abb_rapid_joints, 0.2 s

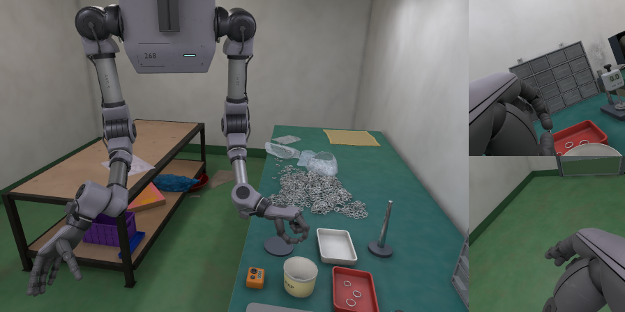R joints -3 -5 74 -47 -43 143, 498 -298 148, 74 16 -66, -7 -95 -32, 96, tips 15 -12 123, 26 105 124, 5 106 125, -16 106 122, -40 102 103. L joints -9 -1 62 -101 -52 141, 426 348 139, 51 39 -77, -30 -76 -58, 0, tips 15 -37 109, 21 -53 109, 5 -44 69, -11 -41 61, -27 -39 55. Torso joints 656. Base. Camera 1150 29 723, -91 15 -38, 16 99 1
T_ROB_R: MoveAbsJ [-2.7,-5.4,74.4,-47.4,-43.1,142.7], vmax, fine, tool0;
T_ROB_R: g_MoveTo 96.0;
T_ROB_R: Set_thumb [15.0,-12.1,123.1];
T_ROB_R: Set_index [25.9,105.4,124.4];
T_ROB_R: Set_middle [5.0,106.3,125.3];
T_ROB_R: Set_ring [-16.1,106.2,121.7];
T_ROB_R: Set_little [-39.7,102.0,103.2];
T_ROB_L: MoveAbsJ [-8.7,-1.2,62.0,-101.1,-51.6,141.4], vmax, fine, tool0;
T_ROB_L: g_MoveTo 0.0;
T_ROB_L: Set_thumb [15.2,-36.5,108.8];
T_ROB_L: Set_index [21.4,-53.2,109.4];
T_ROB_L: Set_middle [5.0,-43.7,68.5];
T_ROB_L: Set_ring [-11.4,-40.5,61.3];
T_ROB_L: Set_little [-27.3,-38.5,54.8];
Set_torso [656.4];
Set_base [0.0,0.0,0.0];

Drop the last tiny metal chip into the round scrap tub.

T_ROB_R: Set_thumb [15.0,-12.0,123.1];
T_ROB_L: MoveAbsJ [-7.4,-1.0,61.7,-97.5,-49.2,131.7], vmax, fine, tool0;
T_ROB_L: Set_thumb [15.6,-39.5,107.5];
T_ROB_L: Set_index [21.4,-50.4,108.0];
T_ROB_L: Set_middle [5.0,-43.7,68.8];
T_ROB_L: Set_ring [-11.4,-40.5,61.9];
T_ROB_L: Set_little [-27.1,-38.6,54.7];
Set_base [-0.1,0.1,0.0];
